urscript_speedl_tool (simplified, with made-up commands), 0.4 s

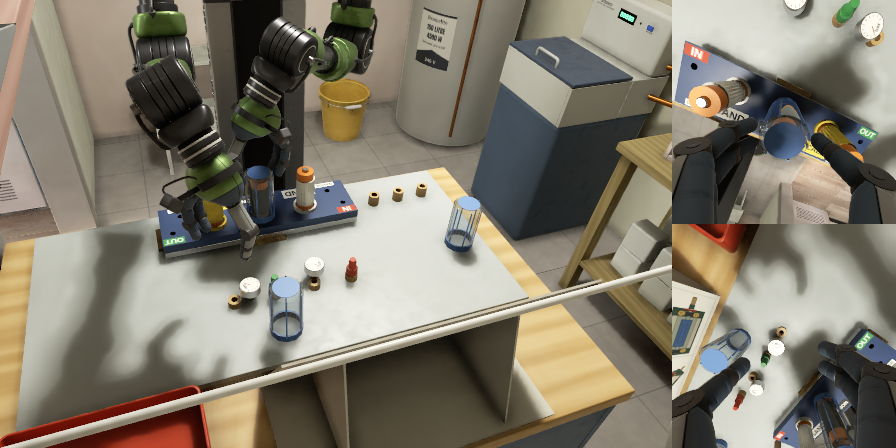R -147 555 587, 1 100 0, -83 1 55, 73, tips 0 -46 145, 12 45 147, -12 45 147. L -114 574 791, 0 100 0, -77 0 -64, 58, tips 0 38 145, 12 -37 147, -12 -36 147. Base. Camera 722, 3 66 75, 100 -5 0

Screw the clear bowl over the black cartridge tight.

right: speedl(in_tool([0.000, 0.000, 0.000, 0.00, 0.00, 0.00]), a=5)
right: rq_move(106)
right: set_thumb([0.000, 0.000, 0.000])
right: set_index([0.000, 0.000, 0.000])
right: set_middle([0.000, 0.000, 0.000])
left: speedl(in_tool([-0.001, 0.001, 0.000, 0.00, 0.02, 0.20]), a=5)
left: rq_move(161)
left: set_thumb([0.000, -0.010, 0.000])
left: set_index([0.000, 0.016, 0.000])
left: set_middle([0.000, 0.018, 0.000])
set_base([0.000, 0.000, 0.000])
